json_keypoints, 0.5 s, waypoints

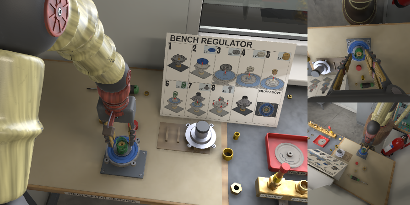R 444 -56 150, 1 0 -100, 5 100 0, 46. Camera -37 -179 950, 61 4 -79, 7 -100 1
{"arm": {"points": [443.2, -55.6, 270.1, 442.4, -88.7, 150.1, 446.0, -22.7, 150.1]}}

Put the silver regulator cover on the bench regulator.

{"arm": {"points": [456.1, -87.0, 298.0, 455.7, -126.3, 178.1, 459.2, -48.4, 177.9]}}
